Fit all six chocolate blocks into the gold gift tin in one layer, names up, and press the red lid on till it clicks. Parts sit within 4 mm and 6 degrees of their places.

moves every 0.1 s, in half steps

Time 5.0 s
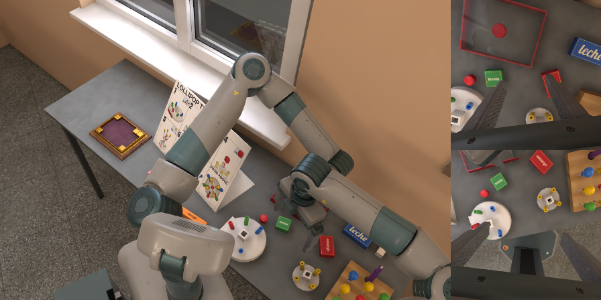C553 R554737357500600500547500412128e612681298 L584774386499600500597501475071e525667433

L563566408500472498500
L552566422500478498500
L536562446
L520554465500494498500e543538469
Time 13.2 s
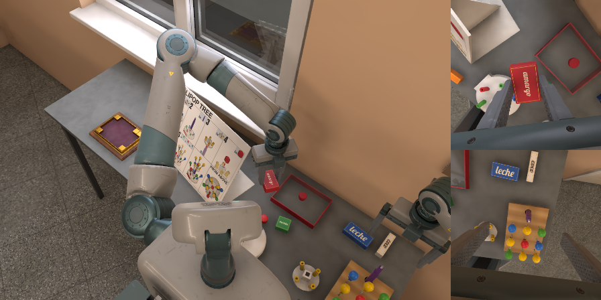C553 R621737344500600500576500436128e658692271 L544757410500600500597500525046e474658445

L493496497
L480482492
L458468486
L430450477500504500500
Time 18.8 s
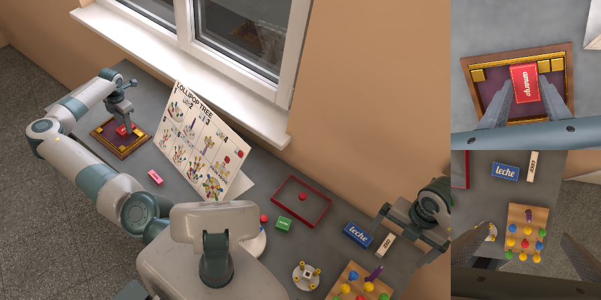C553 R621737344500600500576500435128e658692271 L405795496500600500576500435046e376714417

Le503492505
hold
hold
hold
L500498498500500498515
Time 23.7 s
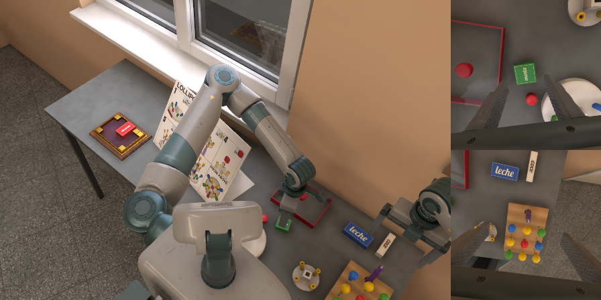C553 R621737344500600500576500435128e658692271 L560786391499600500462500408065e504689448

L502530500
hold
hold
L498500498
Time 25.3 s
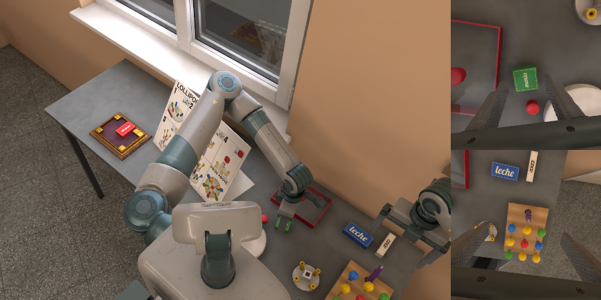C553 R621737344500600500576500435128e658692271 L560794391500600500462500408065e505695448

L498540500
L498528500
L498516500
hold
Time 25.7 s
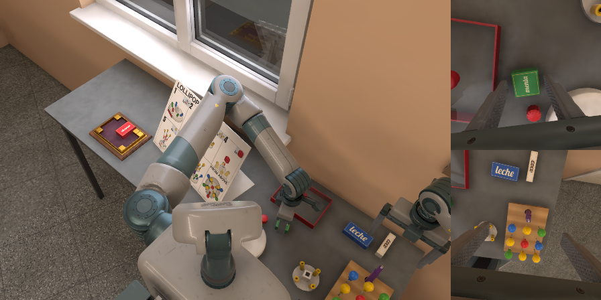C553 R621737344500600500576500435128e658692271 L560799391500600500462500408065e505699448

hold
hold
L498500500498500500467
hold
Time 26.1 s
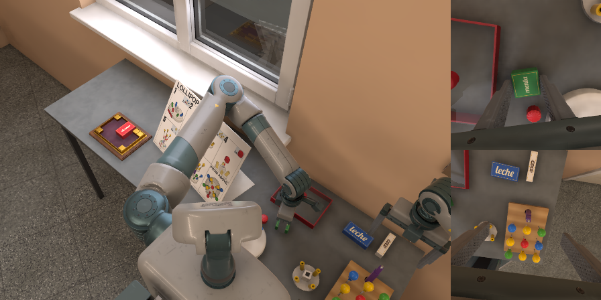C553 R621737344500600500576500435128e658692271 L560799391500600500462500408045e505699448

hold
hold
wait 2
L498482498
L496462499
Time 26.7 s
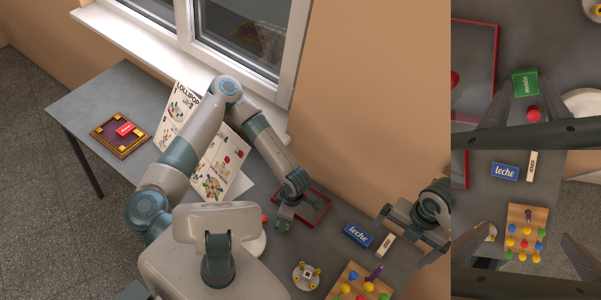C553 R621737344500600500576500435128e658692271 L560798391500600499462499408045e505699448

L494434499e491450498
L489414498
L477394498500502500500
L461380500500504500500
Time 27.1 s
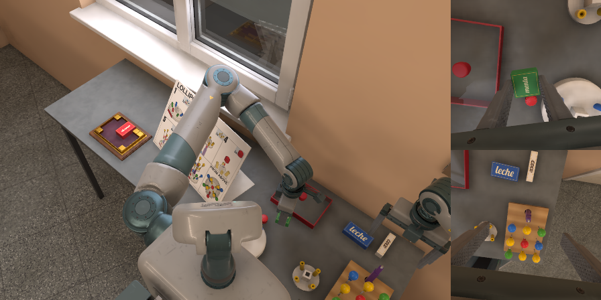C553 R621737344500600500576500435128e658692271 L558783391500600500462500408045e502690448

L443376499500506500500
L429380500500506500500
L413392505500506500500e408428508
L399406514500506502500e390438512
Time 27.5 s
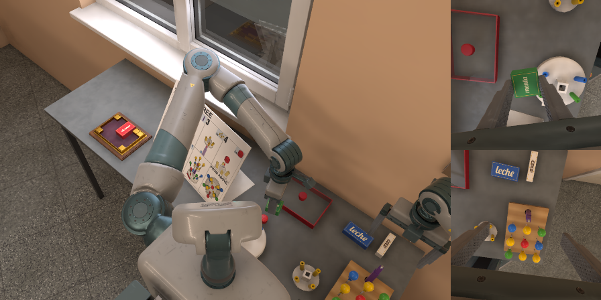C553 R621737344500600500576500435128e658692271 L548766391501600500459500409045e489676449

L387424529500508502500e371458516
L380442544500508502500e351480518
L377460557e336502517
L377472566500506502500e327518510
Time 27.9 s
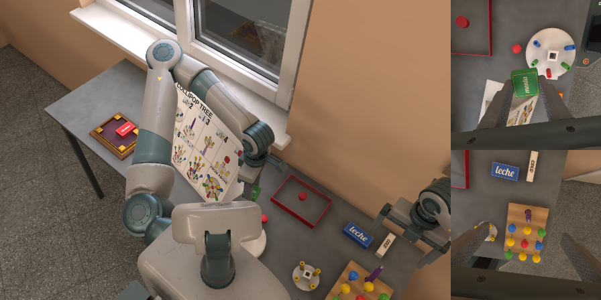C553 R621737344500600500576500435128e658692271 L526754399501600500455501411045e465671452

L378482572500506502500e321532501
L378490574500508502500e319544492
L381496577e320552479
L381500579500506502500
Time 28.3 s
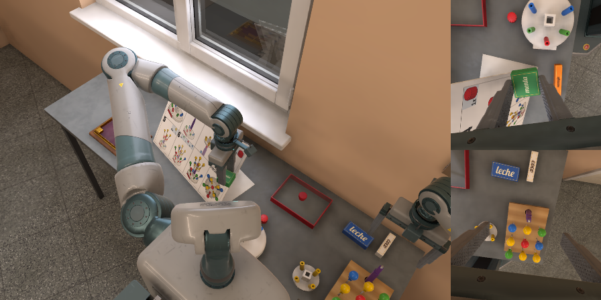C553 R621737344500600500576500435128e658692271 L506752411501600500451500413045e434677450

L384504581500506502500
L384508583500506502500
L384510584500506502500
L384512584502506502500
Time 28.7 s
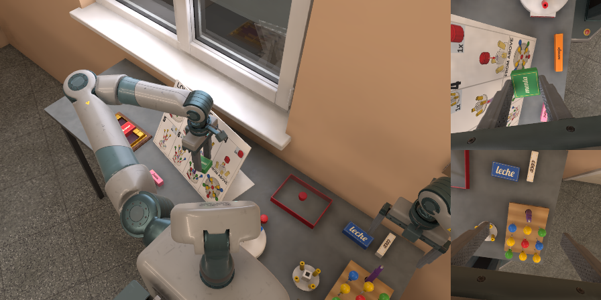C553 R621737344500600500576500435128e658692271 L487754425501600499448500415045e406690442

L386514584502506502500
L386518584502506502500
L387522586502506502500
L387524586502508502500
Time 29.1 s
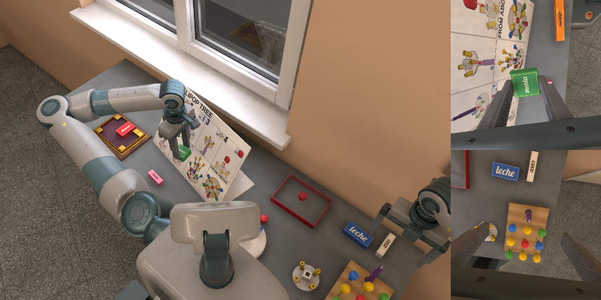C553 R621737344500600500576500435128e658692271 L471756437502600499445500417045e386703428

L389526586
L389528586503506504500e449546439
L391534587503506504500e457540448
L393538587501506504500e467540456
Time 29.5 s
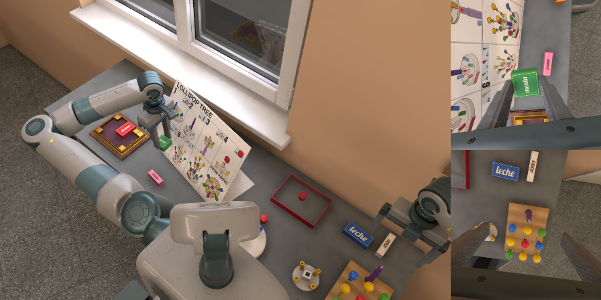C553 R621737344500600500576500435128e658692271 L450762454501600499441500419045e376711417

L395542586500506502500e472530461
L395544586502506502500
L397548586502506502500
L397552586502508502500
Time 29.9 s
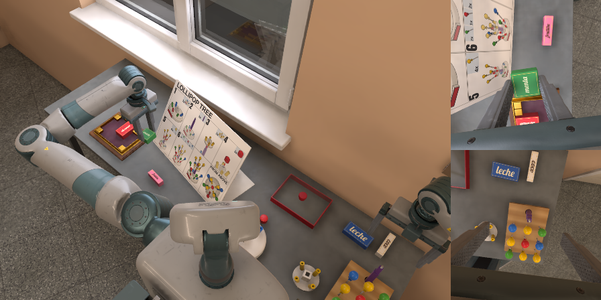C553 R621737344500600500576500435128e658692271 L433769468501600499438500421045e372715411

L401556585e497504495
L402562583503506504500e500502500
L413562575e503502504
L425562562503504504500
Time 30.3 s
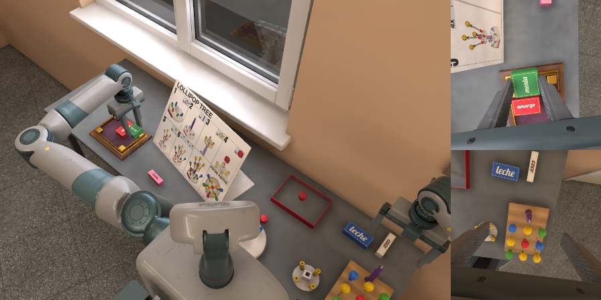C553 R621737344500600500576500435128e658692271 L418780481501600499436500423045e372716410

L446558544
L463550528502502502500
L480532514
hold
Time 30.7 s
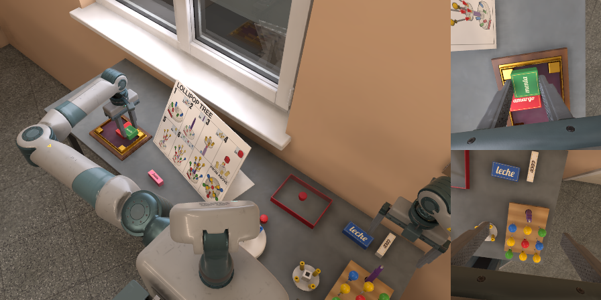C553 R621737344500600500576500435128e658692271 L412787486501600499435500424045e372715411

hold
hold
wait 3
L501496496
hold
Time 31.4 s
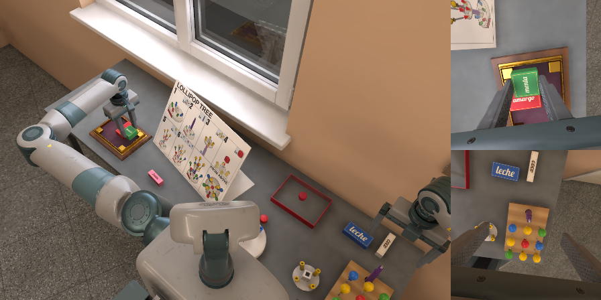C553 R621737344500600500576500435128e658692271 L412788487500600500435500424045e372715411

hold
hold
L501504496
L501512496
L501518496
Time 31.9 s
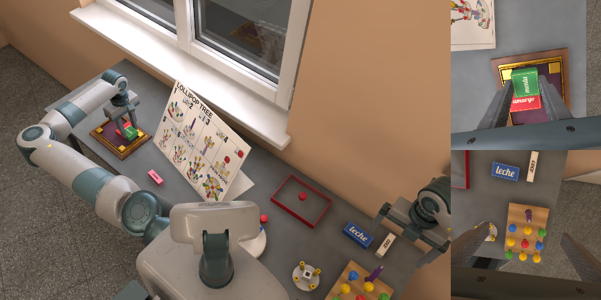C553 R621737344500600500576500435128e658692271 L412789486500600500435500424045e372715411

L500522498
L500522498
L500520498
L500518498
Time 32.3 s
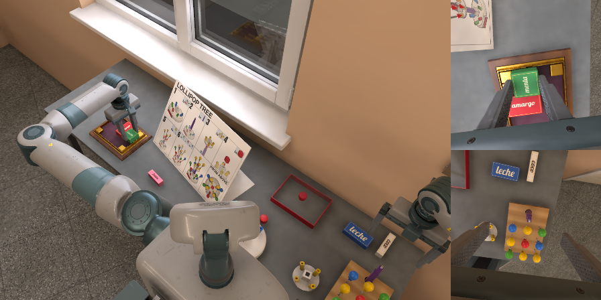C553 R621737344500600500576500435128e658692271 L412793486500600500435500424045e372715411

L500516498
L502512498
L502508498
hold
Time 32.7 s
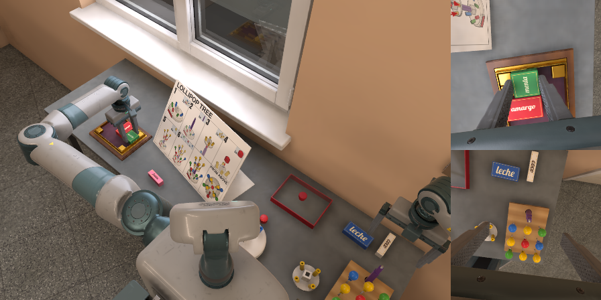C553 R621737344500600500576500435128e658692271 L412796486500600500435500424045e373715412

hold
hold
L500500498500500500514
L500500498500500500509
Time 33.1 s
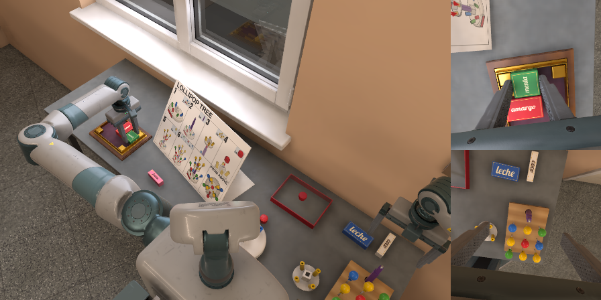C553 R621737344500600500576500435128e658692271 L412796486500600500435500424057e373714412

hold
hold
R507510503500500500460 L499486496
R515528513500500500460 L499470496
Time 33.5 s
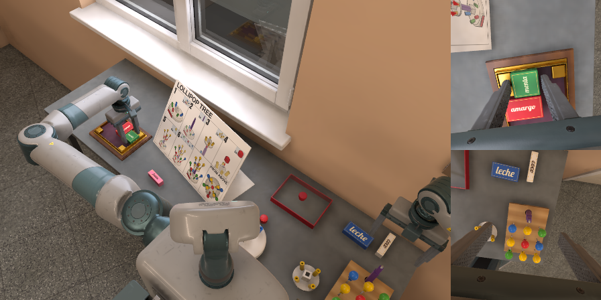C553 R621738344500600500576500435103e658693271 L412795486500600500435500424054e373714412

R528554529500502500460 L510456488
R542576545500502500460 L527452470e494510489
R550592555500502500462 L550456445e491516484
R555602558502502500500 L572466420
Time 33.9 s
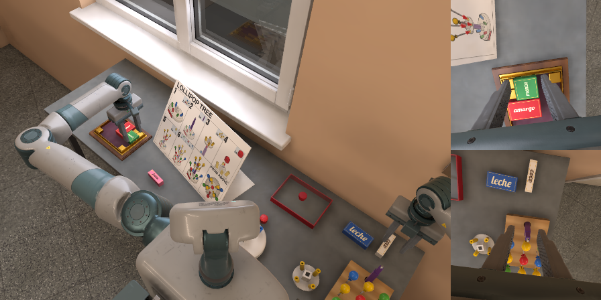C553 R627748351500600499576500435041e659699275 L416789482500600500435500424054e371716410

R555606560502504500500 L585476403
R557608562 L591478396
R558608564 L593480394e500504498
R558608564502502498500 L595482393
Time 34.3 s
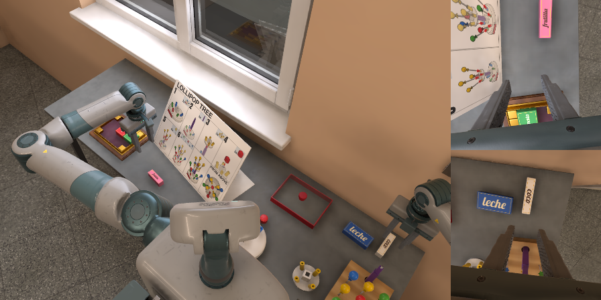C553 R637769363499600499575500433041e659708281 L433785465500600501435500424054e370717407

R552604557502502498500e495542544 L590484398
R544598548502504498500 L583484406
R533586534 L569486419
R520570520 L554488436
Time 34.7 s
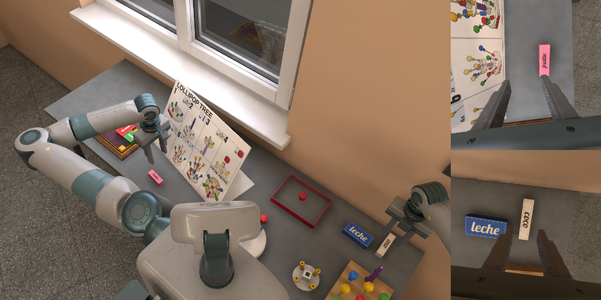C553 R644784371499600499573500432041e658715287 L445783451500600501435500424054e371716409

R510548510 L538492456
R503526504 L519496474
hold
R500502498
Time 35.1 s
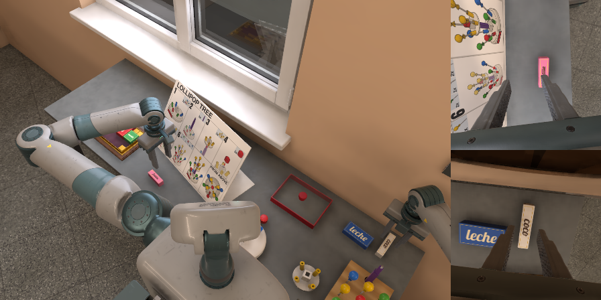C553 R645790373500600500573500432041e658719289 L450782446500600500435500424054e372715411

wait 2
L502496498
hold
R501498496
hold
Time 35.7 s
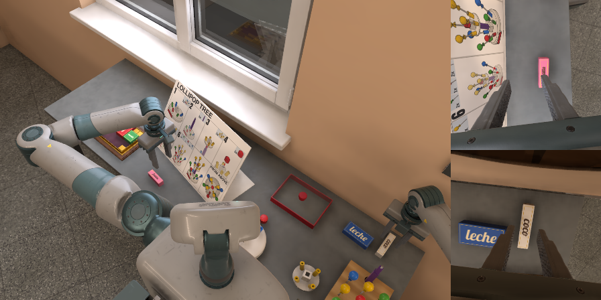C553 R645790372500600500573500432041e658719288 L450782446500600500435500424054e372715411

hold
hold
R500518498
R500538500502498500500
R500548500
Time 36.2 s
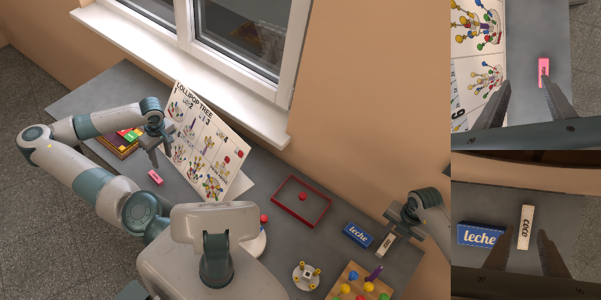C553 R645793372500600500573500432041e657720288 L450782446500600500435500424054e372715411

R500540500
R500528498
R500518498
hold
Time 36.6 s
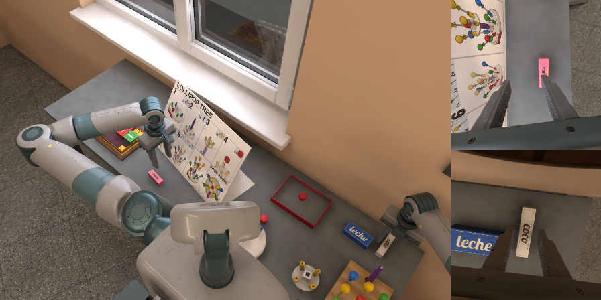C553 R645799372500600500574500433041e657723288 L450782446500600500435500424054e372715411

hold
hold
R500498498500500500468
hold
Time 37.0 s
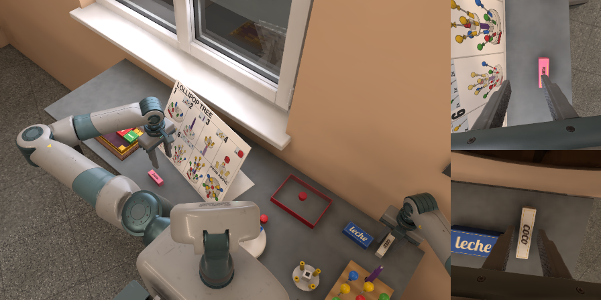C553 R645799373500600500574500433038e657723288 L450782446500600500435500424054e372715411

hold
hold
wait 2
R500482498
R497462496
